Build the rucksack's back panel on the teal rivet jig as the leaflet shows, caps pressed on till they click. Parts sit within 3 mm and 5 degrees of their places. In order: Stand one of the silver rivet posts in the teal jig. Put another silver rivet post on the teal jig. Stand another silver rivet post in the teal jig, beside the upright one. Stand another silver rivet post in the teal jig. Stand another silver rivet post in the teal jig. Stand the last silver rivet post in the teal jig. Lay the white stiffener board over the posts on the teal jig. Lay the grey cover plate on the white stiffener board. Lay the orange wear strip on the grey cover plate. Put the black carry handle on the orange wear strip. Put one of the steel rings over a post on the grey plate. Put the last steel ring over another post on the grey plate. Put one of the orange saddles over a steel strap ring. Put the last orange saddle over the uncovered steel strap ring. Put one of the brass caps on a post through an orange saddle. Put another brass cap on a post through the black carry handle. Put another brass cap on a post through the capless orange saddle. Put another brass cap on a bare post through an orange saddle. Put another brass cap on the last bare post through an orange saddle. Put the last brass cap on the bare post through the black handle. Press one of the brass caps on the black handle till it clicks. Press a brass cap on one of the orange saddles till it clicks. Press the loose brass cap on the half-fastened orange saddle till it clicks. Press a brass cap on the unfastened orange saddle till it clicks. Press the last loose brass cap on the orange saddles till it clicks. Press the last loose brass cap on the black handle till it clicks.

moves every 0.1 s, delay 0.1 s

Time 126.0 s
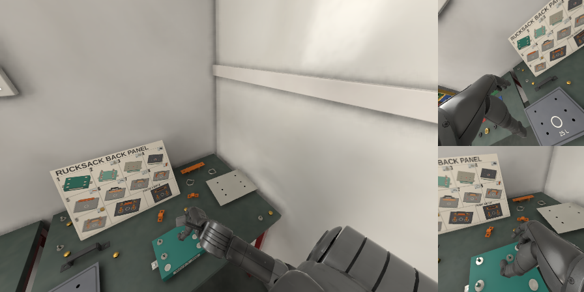C533 R464638320436577502503500600047t518506623i515593625m506543574r490540566l479539560e563634271 L371587262500600500557500418096t515512623i521394624m504394625r487393622l472396602e381525164 E465533

Rt498489499i500508499
Rt499496499
Rt499498499
hold
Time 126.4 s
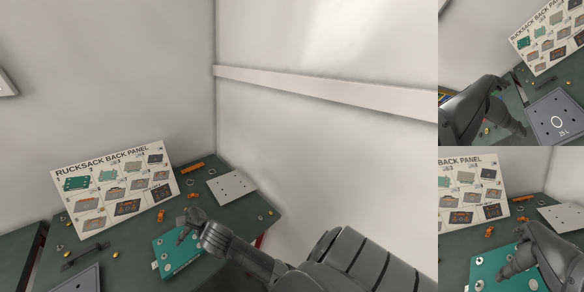C533 R464638320436577502503500600071t515489623i515605624m506543574r490540566l479539560e563634271 L371587262500600500557500418096t515512623i521394624m504394625r487393622l472396602e381525164 E465533

hold
hold
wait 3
R501496501500497497500t500508502i500492502
R500492502500494494500t500513502i500486502
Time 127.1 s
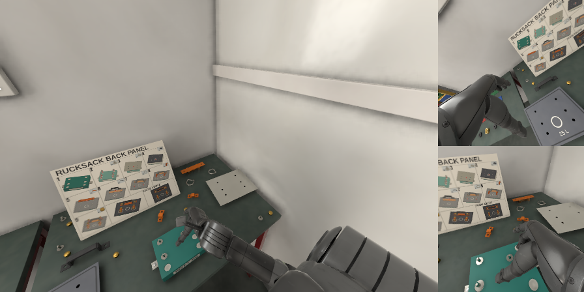C533 R464638320437578501501500600069t515489623i515604624m506543574r490540566l479539560e563634272 L371587262500600500557500418096t515512623i521394624m504394625r487393622l472396602e381525164 E465533

R499492503500491491500t500516501i500483501
R499495502500489489500t500512500i500488500
R499498502501488488500t499510500i500489500
R498498502501488488500t499511500i500488500
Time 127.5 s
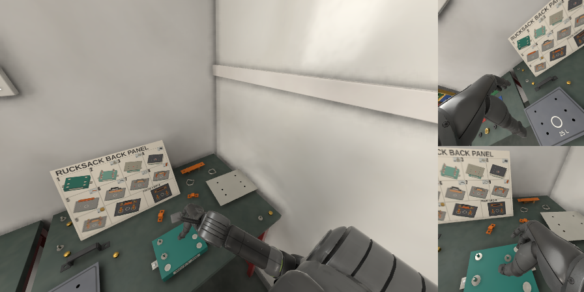C533 R464636320449586494487500599043t515507625i515585625m506543574r490540566l479539560e560632282 L371587262500600500557500418096t515512623i521394624m504394625r487393622l472396602e381525164 E465533

R498499502502488488500t500513500i500488500
R498499501503487488500t500510500i500488500
R499500501503488489500t500509500i500489500
R499500501503488489500t500509500i500495500
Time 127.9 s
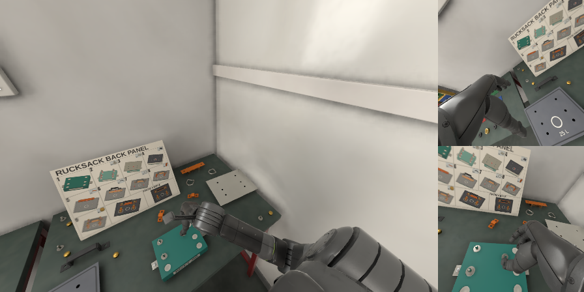C533 R464636320466593490471500596022t515520625i515570626m506543574r490540566l479539560e557630291 L371587262500600500557500418096t515512623i521394624m504394625r487393622l472396602e381525164 E465533

R499500501504488489500t500503500
R498500501505488489500t501511497i502486496m500500499r500500499l500500499
R498501501505488489500t500502500i500497500m500500501r499500500l501500500
R498502500505487489500t501508498i501493498m500501500
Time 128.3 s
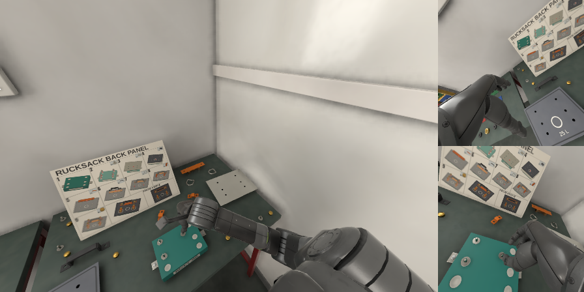C533 R464637320482598491455500589008t515529623i516560624m506543573r490540565l479539559e554627298 L371587262500600500557500418096t515512623i521394624m504394625r487393622l472396602e381525164 E465533

R499502500506487490500t502523492i503481492m500500498r500500498l500501498
R499503500506488491500t500502500i500499500m499500500r500500501l500501500e496492514
R499505499505490492500t501510497i501492497m500500499r500500499l500500499
R500506500504493494500t499488503i498513504m500500502r500500502l500500501
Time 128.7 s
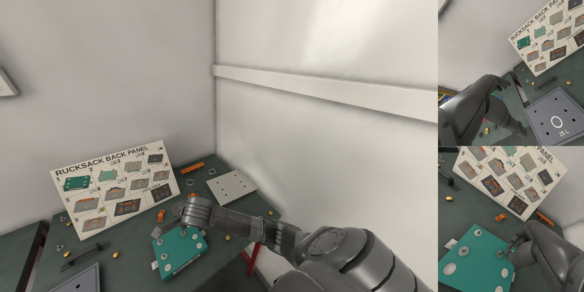C533 R463639320497600497441500581000t516538622i517554622m506543573r490540565l479539559e552624304 L371587262500600500557500418096t515512623i521394624m504394625r487393622l472396602e381525164 E465533

R501504500503496497500t499490503r500500501
hold
Rt500496501
hold
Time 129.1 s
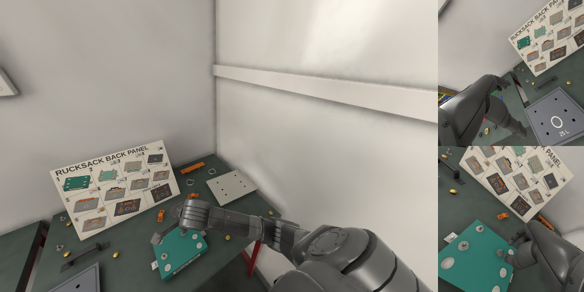C533 R463640320500600500438500578011t515529624i515564625m506543575r490540566l478540559e552623304 L371587262500600500557500418096t515512623i521394624m504394625r487393622l472396602e381525164 E465533

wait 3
R499506499
R499513498
R499516498499500499500
R501514499
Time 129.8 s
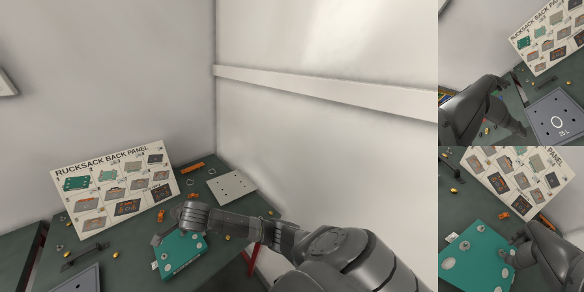C533 R463643320500600500438500578011t515528624i515565625m506543575r490540566l478540559e552624303 L371587262500600500557500418096t515512623i521394624m504394625r487393622l472396602e381525164 E465533

R501510500500500500500
R501506500
R501502501
hold
